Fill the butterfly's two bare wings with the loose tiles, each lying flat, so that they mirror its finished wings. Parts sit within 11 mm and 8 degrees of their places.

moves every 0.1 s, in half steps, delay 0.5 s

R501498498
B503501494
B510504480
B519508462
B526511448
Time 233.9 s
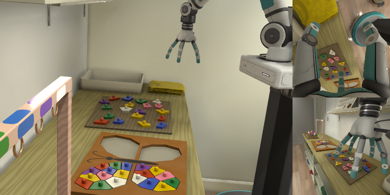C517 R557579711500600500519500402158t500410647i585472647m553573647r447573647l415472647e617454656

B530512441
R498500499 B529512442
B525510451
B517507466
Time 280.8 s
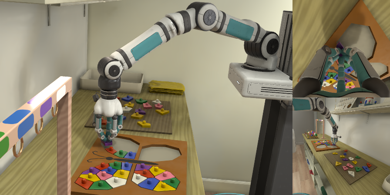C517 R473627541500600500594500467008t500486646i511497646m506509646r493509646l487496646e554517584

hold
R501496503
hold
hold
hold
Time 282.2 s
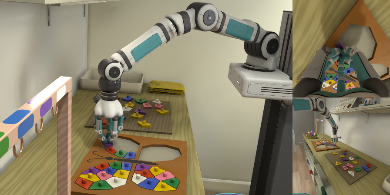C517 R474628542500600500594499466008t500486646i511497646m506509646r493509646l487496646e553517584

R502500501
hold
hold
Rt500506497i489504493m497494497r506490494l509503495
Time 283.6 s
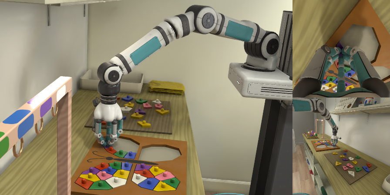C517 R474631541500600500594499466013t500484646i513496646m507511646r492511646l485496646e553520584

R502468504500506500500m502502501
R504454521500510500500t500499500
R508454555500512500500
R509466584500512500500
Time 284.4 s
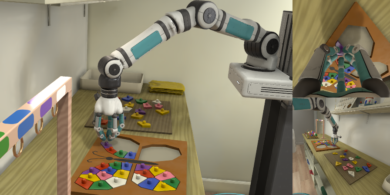C517 R474623546500600500591500460021t500481646i518495646m511515646r489515646l482494647e554512587

R512498604502510501500
R510498603503512499500
R511498601501512498500
R513498602500512500500
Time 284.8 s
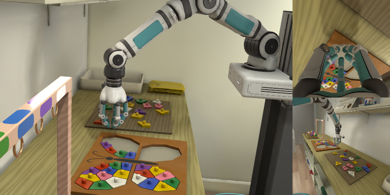C517 R476621568500600499587500451022t500481646i518495646m511515646r489515646l482494647e555500597

R512498604500512500500
R513500602500510500500
R511504597500510500500
R510508579502512501500
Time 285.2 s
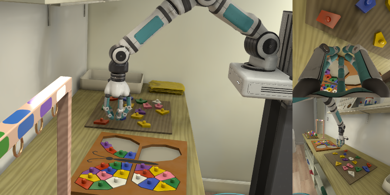C517 R478621590500600500583500444022t500481646i518495646m511515646r489515646l482494647e556495608

R507518552503512499500
R504518525501510498500
R502510508500504500500
hold
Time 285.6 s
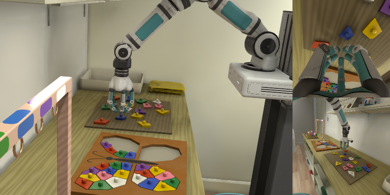C517 R481622611500600499578499438022t500481646i518495646m511515646r489515646l482494647e557491618

hold
hold
R501516503t500502500i497501500m499498500r502498500l503501500
R501532503500502500500t500504500i496501500m497496500r503496500l505501500
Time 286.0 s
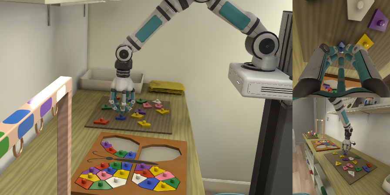C517 R481625618501600500574499433022t500481646i518495646m511515646r489515646l482494647e556493621

R502528501t500504500i496501500
R502512501t500504500i495501500m497496500r503496500l505502500
Rt500504500i495501500m497496500r503496500l505502500
R503500502t500504500i495501500m497496500r503496500l505502500
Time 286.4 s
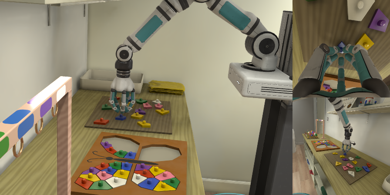C517 R481626618500600500574500433021t500481646i518495646m511515646r489515646l482494647e555493621

Rt500502499i496501498m498497498r502497498l504502498
Rt500506496i490504493m494491493r506491493l511504493
Rt500511493i484506488m490486488r510486488l517506488
R502496501t500512493i482506488m489485488r511485488l519506487
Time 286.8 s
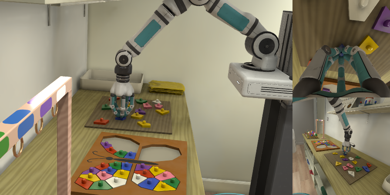C517 R481630618500600500573500432012t500486647i513496647m508511647r492511647l487496647e554496621

R502478501500506500500i483506489
R502456497502514501500m490486489l518506488
R503444471502520501500t500507496i488504493m493491493r507490493l512504492
R506444441500522500500
R506462418500522500500
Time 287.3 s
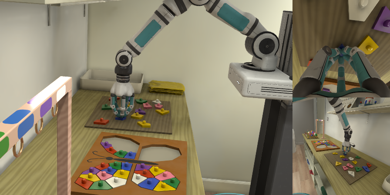C517 R481630618500600500573500432008t500487646i512496646m507510646r493510646l488496647e554496621

R508480406500522500500
R509494401498522499500
R508496403498522499500
R508498403500520500500
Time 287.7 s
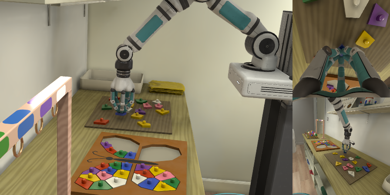C517 R482622614500600501565501424009t500487646i512496646m507510646r493510646l488496647e558490618

R509498401499520502500
R509498401499522502500
R508498403498522499500
R506498402498522499500
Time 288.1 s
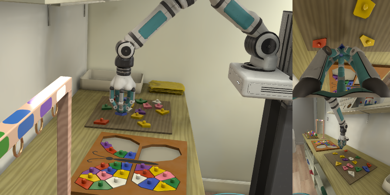C517 R483618593500600501552500415009t500487646i512496646m507510646r493510646l488496646e559490608

R509498401499522502500
R509498401499522502500
R508502403498522499500
R508516410498522499500
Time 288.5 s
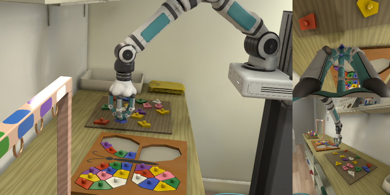C517 R484618571500600501538501407009t500487646i512496646m507510646r493510646l488496646e560493598

R508528422499520502500
R506532450499518502500
R503530479500516500500
R501520498498510499500m493491494l513505492
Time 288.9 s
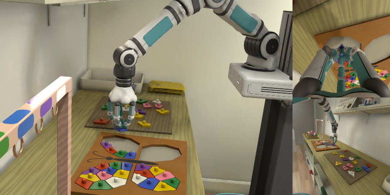C517 R485618550500600501522501402009t500487646i512496646m507510646r493510646l488496646e560500588

R501504503497504501500
hold
R502496501
hold
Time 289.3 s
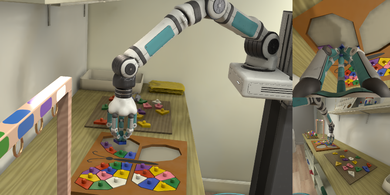C517 R486625535500600501507501400009t500487646i512496646m507510646r493510646l488496646e559508581

R502502501
R502506501499500502500
R502508501
R502508501
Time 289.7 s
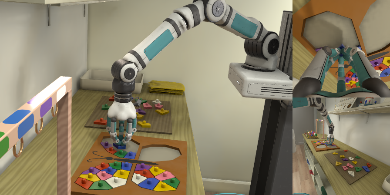C517 R486626535500600500504500400009t500487646i512496646m507510646r493510646l488496646e559508581

R502508501
R502506501
R500506500500502500500
R500504500
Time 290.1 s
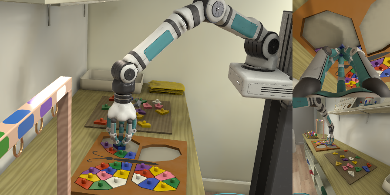C517 R486628535500600500504500400009t500487646i512496646m507510646r493510646l488496646e559509581

R502502501
hold
hold
Rt500506497i491503495m494493495r506493495l510503494
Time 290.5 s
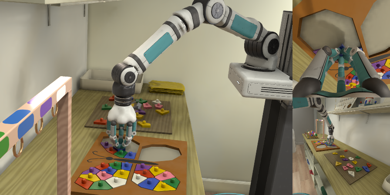C517 R486630535500600500503500400009t500487646i512496646m507510646r493510646l488496646e558511580

Rt500502499i497501498m498498498r502498498l503501498
Rt500499500i501500500m500501500r499500500l499500500
hold
Rt500499500i501500500m501500500r500500499
Rt500499500i501500500m501501500r500501500l499500500
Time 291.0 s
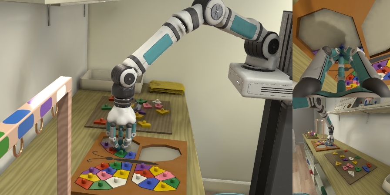C517 R486631535500600500503500400009t500487646i512496646m507510646r493510646l488496646e558511580

Rt500497500i503499500m502502500r499503500l497499500
Rt500496500i503499500m502503500r498503500l496499500
Rt500497500i503499500m502503500r498503500
Rr498502500
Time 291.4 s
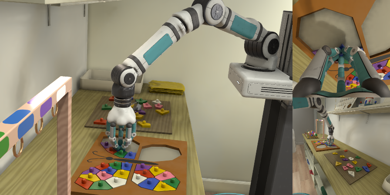C517 R486631535500600500503500400012t500486646i514496647m508511647r492511647l486495647e558511580

R502494501499502502500i502499500
R502476501500508500500m501501500r499501500
R504458509500512500500t500499500
R507454543500516500500
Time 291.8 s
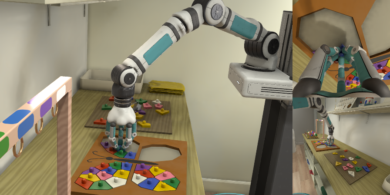C517 R486631535500600500503500400019t500482646i516495647m510514646r490514646l483495647e558511580

R512460579500516500500
R516474601500516500500
R517488607500516500500
R517496607500516500500
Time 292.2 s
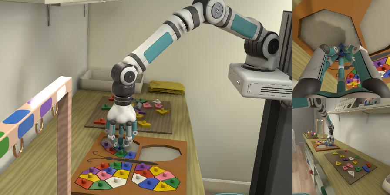C517 R486625536499600500497500400022t500481646i518494647m511515646r489515646l482494647e559508581

R517498607501516498500
R517498607501518498500
R516498608500518500500
R516498608502516501500
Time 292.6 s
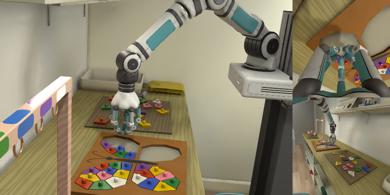C517 R489621555499600499486499401022t500481646i518494647m511515646r489515646l482494647e561495591

R519498608503516499500
R517498607501516498500
R517498607500516500500
R517498607500516500500
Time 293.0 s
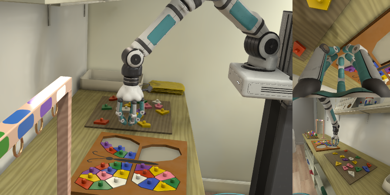C517 R492621577500600499473499404022t500481646i518494647m511515646r489515646l482494647e563488602

R517498607502516501500
R516502601503516499500
R515508590501516498500
R510516563500516500500
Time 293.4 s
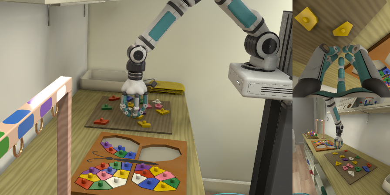C517 R495621600500600500462500408022t500481646i518494647m511515646r489515646l482494647e564483613

R507520536500516500500
R504512514
R502504504502504501500
R502498501
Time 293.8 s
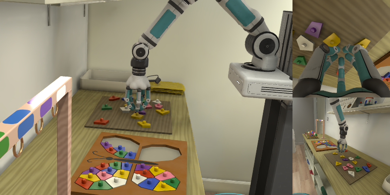C517 R499622622500600500451500413022t500481646i518494647m511515646r489515646l482494647e565482623

hold
R502500501t500501500i498501500m499499500r501499500l503501499
R502516501t500504500i495502500m497496500r503496500l506502499
R501530503498500499500l505502500
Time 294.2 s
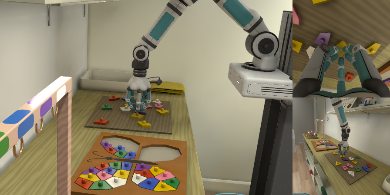C517 R499625626500600500444500417022t500481646i518494647m511515646r489515646l482494647e563483625

R501526503t500504500i495502500m497496500r503496500l505501500
R501514503t500504500i495502500m497496500r503496500l505501500
Rt500504500i495502500m497496500r503496500l503501500
Rt500504500i499500499m500500499r500500499l500500499
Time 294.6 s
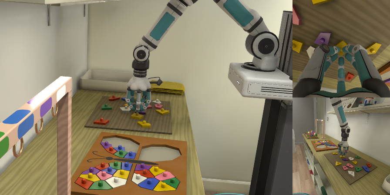C517 R499628626500600500444500417018t500483646i516495647m510514647r490514647l486495646e563484625

Rt500503498i493502495m496495496r503495496l506502496
Rt500507495i486504491m492489492r508490492l514504492
Rt500511492i481506488m488484488r511484488l519506488
R502496501i481506488r511485489l519506488
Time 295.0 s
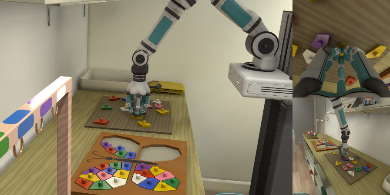C517 R499630627500600500444500417011t500486647i513496648m508511648r492511647l488496648e560486626

R502478501500506500500
R503458495500516500500
R501442466500524500500
R499442433500532500500
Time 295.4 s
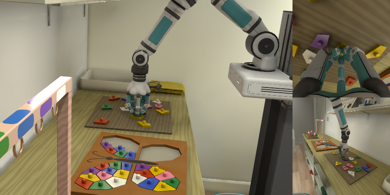C517 R499630627500600500444500417009t500488646i512496647m507510646r493510646l489496647e560486626

R499462409500534500500
R499484398500536500500
R497494392500536500500
R497496392500536500500
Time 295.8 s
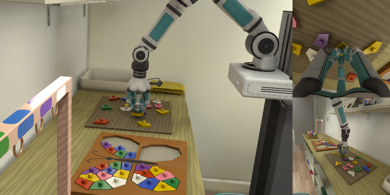C517 R499623624500600500436500423008t500488645i512496647m507510646r493509646l489496646e564482624

R499498393498534499500
R499498393497534501500
R497498392499536502500
R499498393500536500500
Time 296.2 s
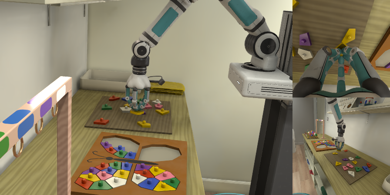C517 R498618602500600500418500443008t500488645i512496647m507510646r493509646l489496646e567480614

R499498393498536499500
R499498393497536501500
R497498392499534502500
R498502395499534502500
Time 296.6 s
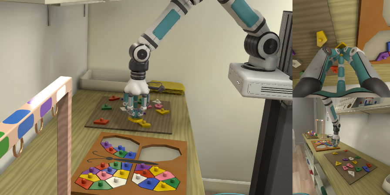C517 R497618578500600501406500466008t500488645i512496647m507510646r493509646l489496646e566484602

R499516405497536501500
R500528419497534501500
R501534450500528500500
R500532479500520500500
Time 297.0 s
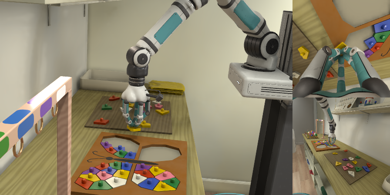C517 R497618555500600500400500492008t500488645i512496647m507510646r493509646l489496646e566490591

R501518498
hold
hold
hold
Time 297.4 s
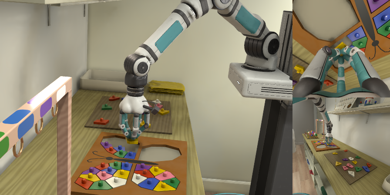C517 R496624537500600501401500516008t500488645i512496647m507510646r493509646l489496646e564499582

R502498501499502502500
R502502501499504502500
R503506502497504501500
R502508504
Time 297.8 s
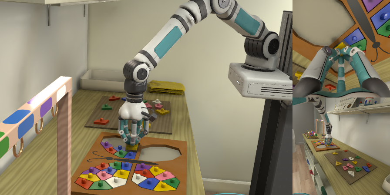C517 R496626537500600500402500520008t500488645i512496647m507510646r493509646l489496646e563501581

R501508503
R502508501
R503508499
R503506499502502501500
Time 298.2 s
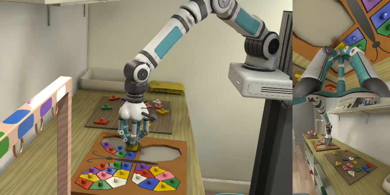C517 R496627537500600499403500523008t500488645i512496647m507510646r493509646l489496646e563501581

R503504499
R503500499i482507488m490485489l519506487
hold
R502498501
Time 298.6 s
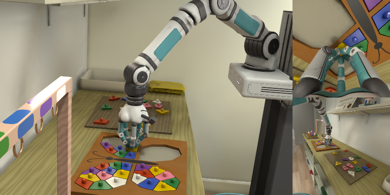C517 R496630537500600499403500523008t500488645i512496647m507510646r493509646l489496646e563502581

hold
hold
hold
Rt500505497i490504494m494492495r505493495l510503494
Rt500500501i499500500m500499500r500499500l501500500
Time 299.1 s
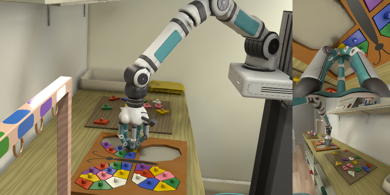C517 R496631536499600500403500524008t500488645i512496647m507510646r493509646l489496646e562503580

Rt500499500i501500500m500501500r500501500l499500500
Rm500501500r500501500
Rt500499499i501500499m500501499r500501499l500500499
Rm501501499r499501499l499500499
Rt500496499i504499499m503503499r498503499l496499499
Rt500497500r498503500
Rr498503500l496499500
Rt500499501i502499501m501502501r498502501l497499501
R502486501t500499501
R502466501t500499501r499501501
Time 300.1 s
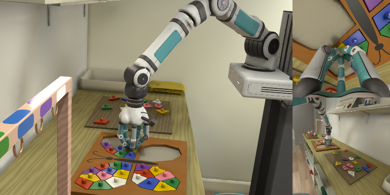C517 R496631536500600500403500524013t500486646i514495647m509512646r492511646l487496646e562503580

R499454522
R496456560t500499500
R492468590
R492482602
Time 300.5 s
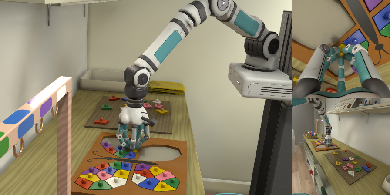C517 R496630536500600500403500524020t500482646i518494646m511515646r490514646l483494646e563503581

R492494602500498500500
R492498602
R491498603
R490498605
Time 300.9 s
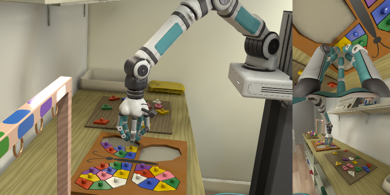C517 R495622544499600500403499524022t500481646i518494647m511515647r489515647l482494647e564494587

R493498604
R493498604
R491496603
R491498603
